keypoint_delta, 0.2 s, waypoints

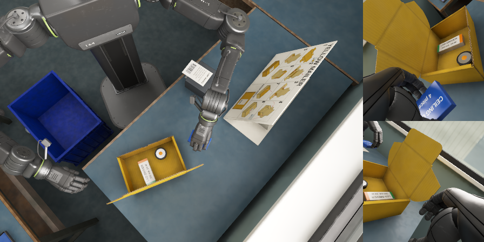R -349 883 34, 32 95 -2, 80 -29 -53, 40, tips 12 13 105, 18 66 105, 3 66 106, -10 66 102, -23 67 92. L 71 910 177, 10 99 -5, 47 0 89, 45, tips 13 -10 105, 18 -67 105, 3 -67 105, -11 -63 102, -23 -63 92. Base. Camera 1045, 1 96 26, 100 -1 0

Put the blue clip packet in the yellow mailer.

R500500500t500499500m500500500r500500500l500500500 L472499490499499476496499514t500481497i500512498m500506499r500502500l500500500 B500500500
